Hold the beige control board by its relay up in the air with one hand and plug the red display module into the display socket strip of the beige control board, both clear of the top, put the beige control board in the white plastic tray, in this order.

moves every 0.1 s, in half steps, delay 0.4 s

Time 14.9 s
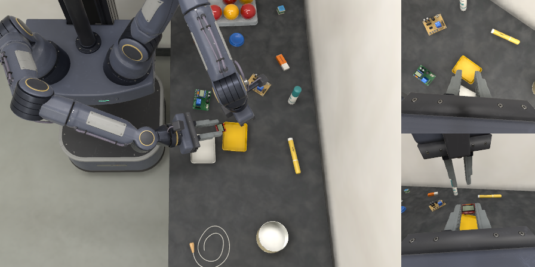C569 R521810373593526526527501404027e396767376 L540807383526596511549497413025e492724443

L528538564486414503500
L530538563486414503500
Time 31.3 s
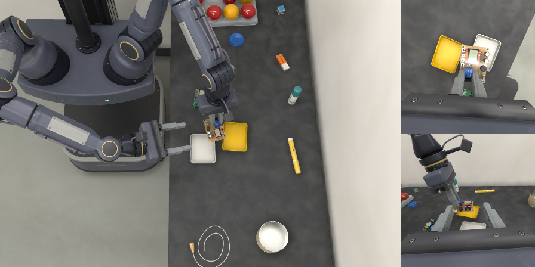C569 R496803363593525527526505404060e373758372 L519822381503598482402499478015e484721448

L494544497
L499520503
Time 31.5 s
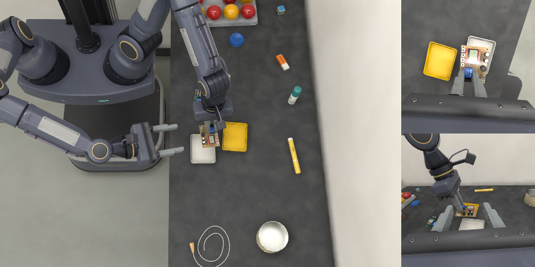C569 R491801361593525527527505404060e370757373 L515828377501598481401499489015e488723445

hold
hold
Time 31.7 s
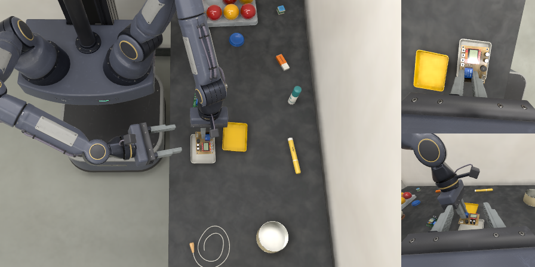C569 R491801361593525527527505404060e369756373 L513836374499598480400499497015e494725441

L498498501
hold
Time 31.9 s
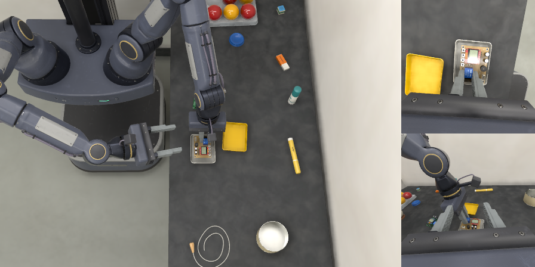C569 R491801361593525527527505404060e369756373 L512841374499598479400498499015e497727438

L498502501
L498506501500502500500
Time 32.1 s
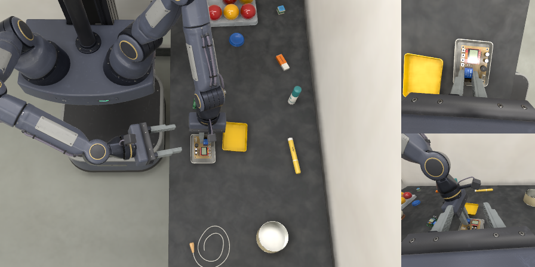C569 R491801361593525527527505404060e369756373 L512842374499598478400499499015e497727437

L498510501
L498508501
L499508503
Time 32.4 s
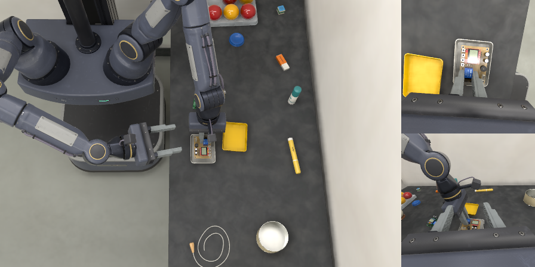C569 R491801361593525527527505404060e369756373 L512842374499598479400499499015e497727437

L499508503
L498508501
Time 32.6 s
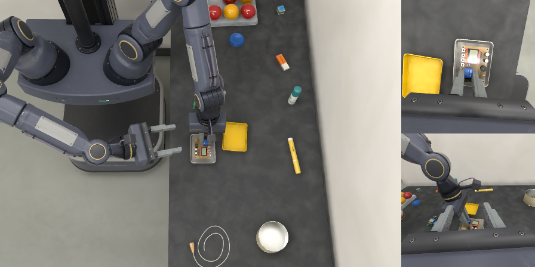C569 R491801361593525527527505404060e369756373 L512843374499598479400498499015e498727437

L498508501
hold
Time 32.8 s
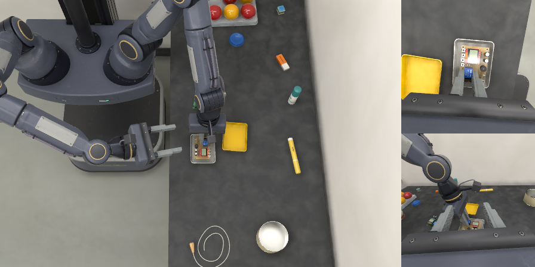C569 R491801361593525527527505404060e369756373 L512844373499598479400498500015e499728436

hold
L499500503502500499510
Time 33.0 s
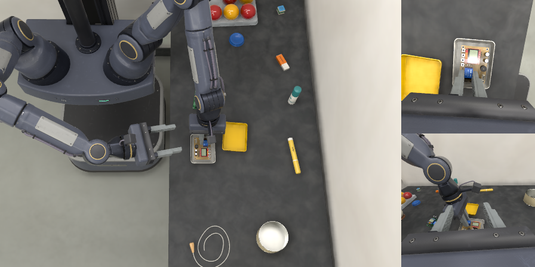C569 R491801361593525527527505404060e369756373 L512845374499598479400498500015e500728435

L499500503502500499507
hold
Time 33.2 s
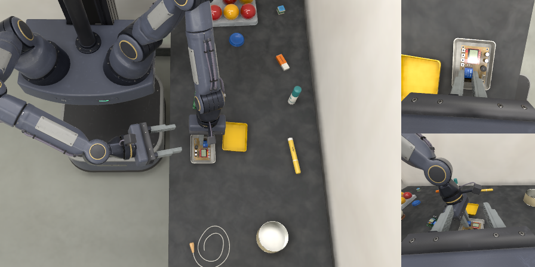C569 R491801361593525527527505404060e369756373 L512846373499598479400498500015e500729435

hold
L498494501
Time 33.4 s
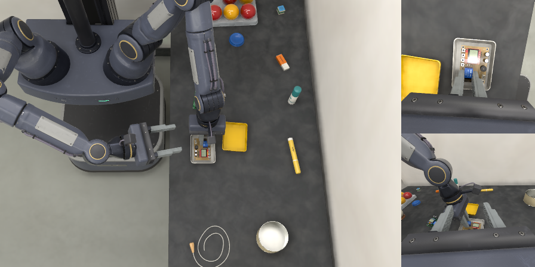C569 R491801361593525527527505404060e369756373 L512846373499598478400499500015e500729435

L496478502
L496460502500500500539
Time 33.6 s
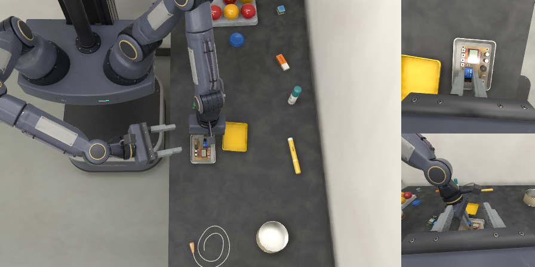C569 R491801361593525527527505404060e369756373 L512846373499598478400499500015e500729435

L498442501
L498428501
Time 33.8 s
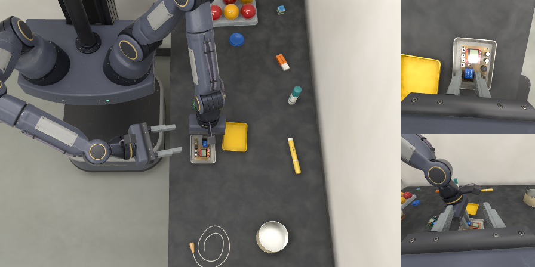C569 R491801361593525527527505404060e369756373 L512847374499598479400499500022e500729435

L498416501
L498414501
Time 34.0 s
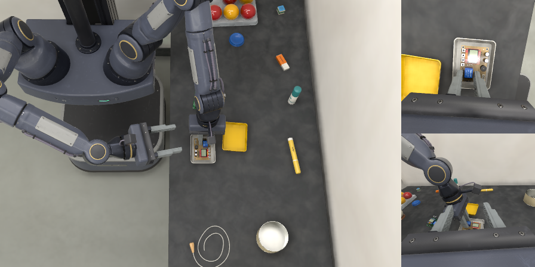C569 R491801361593525527527505404060e369756373 L512845374499598479400499499022e499728436

L498428501
L499448503
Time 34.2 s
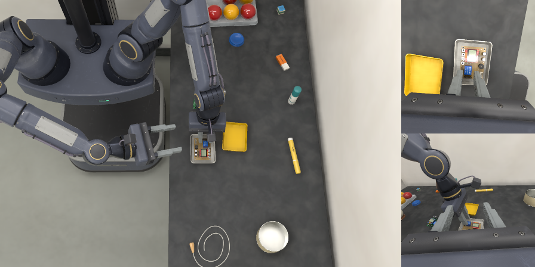C569 R491801361593525527527505404060e369756373 L512839374499598479400499499022e496726439

L499474503
hold
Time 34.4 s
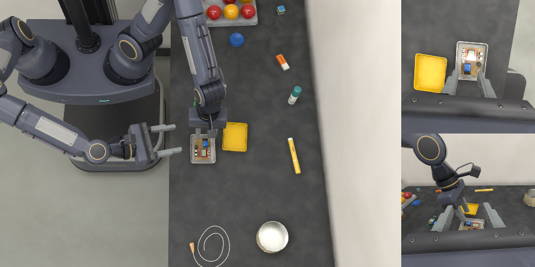C569 R491801361593525527527505404060e369756373 L512833374499598479400499499037e491724443

L498498501
hold
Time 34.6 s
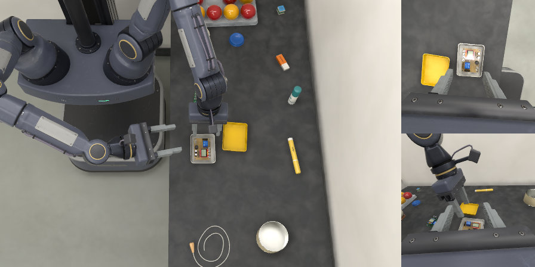C569 R491801361593525527527505404060e369756373 L512822374499598479400499500061e487722447

hold
hold
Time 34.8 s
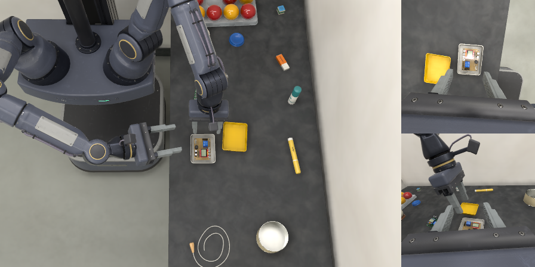C569 R491801361593525527527505404060e369756373 L512819374499598479400499499061e485722448

hold
hold
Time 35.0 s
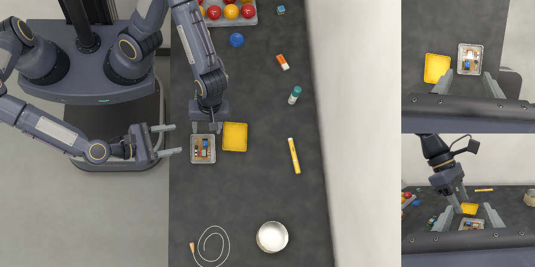C569 R491801361593525527527505404060e369756373 L512819374499598479400499499061e485722448

hold
hold
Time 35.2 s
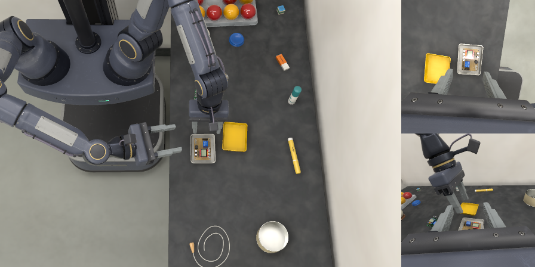C569 R491801361593525527527505404060e369756373 L512819374499598479400499500061e485722448

hold
hold
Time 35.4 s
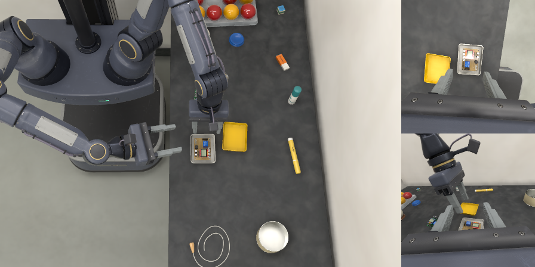C569 R491801361593525527527505404060e369756373 L512819374499598479400499500061e485722448

hold
hold
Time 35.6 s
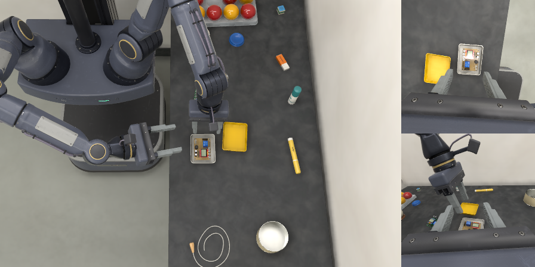C569 R491801361593525527527505404060e369756373 L512819374499598479400499500061e485722448

done
